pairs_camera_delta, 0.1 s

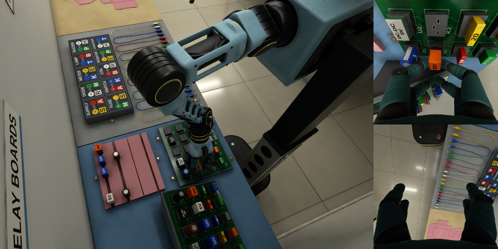R 64 -500 901, -9 52 85, -83 43 -35, 112, tips 19 -66 131, 19 66 131, -19 66 131, -19 -66 131. L 52 164 865, 6 86 50, 92 -23 30, 13, tips 18 13 129, 19 -16 130, -19 -5 126, -19 5 126. Base. Camera 1684, 10 -52 -85

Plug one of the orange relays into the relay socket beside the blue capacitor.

R: position x=-1 y=+0 z=-1 | L: position x=-2 y=+5 z=+5 rotation rx=-0.2 ry=+0.2 rz=-0.1 grip=-13 thumb thumb_x=+0 thumb_y=-31 thumb_z=-20 index index_x=+0 index_y=+46 index_z=-37 middle middle_x=+0 middle_y=+33 middle_z=-29 ring ring_x=+0 ring_y=-33 ring_z=-29 | base forward=+0 left=+0 turn_left=+0.0
